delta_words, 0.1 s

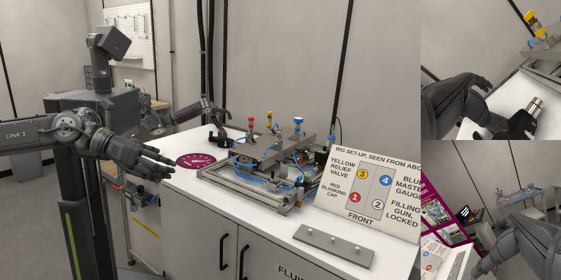R -105 246 585, 79 42 43, 48 0 -88, 81, tips 13 -10 103, 18 89 104, 3 90 105, -11 90 102, -24 88 86. L 93 463 1666, 28 91 29, -63 41 -67, 69, tips 12 1 104, 20 -80 106, 5 -80 105, -8 -34 56, -18 -33 50. Base. Camera 650, 0 33 94, 100 0 0

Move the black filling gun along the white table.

R right 0 tipaway 0t500500500i500500500m500500500r500500500l500500500 L right 29 down 24 near 4 close 6t500495500i500502500m500503500r500500499l500500500 B500500500
